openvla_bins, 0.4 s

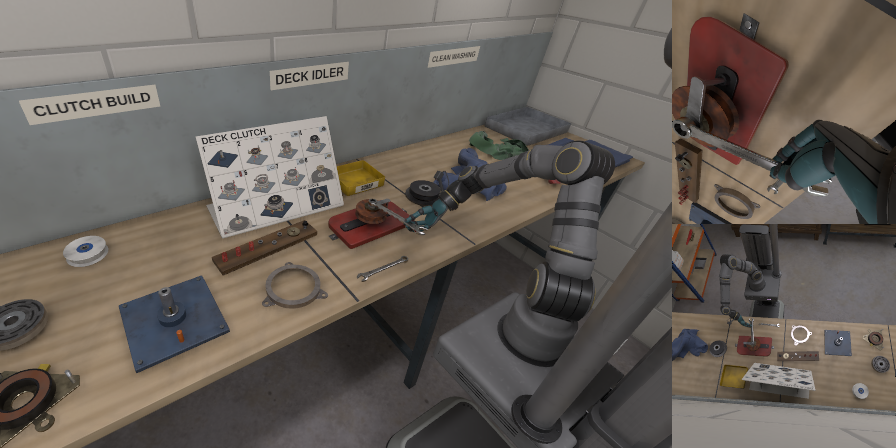R 211 -5 1100, -96 22 -18, 7 81 59, 0, tips 12 33 104, 17 43 105, 2 45 106. Base. Camera 735, 5 -79 -61

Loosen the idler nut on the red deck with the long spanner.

129 128 128 128 128 128 0 128 128 128 128 128 128 128 128 128 128 128 128
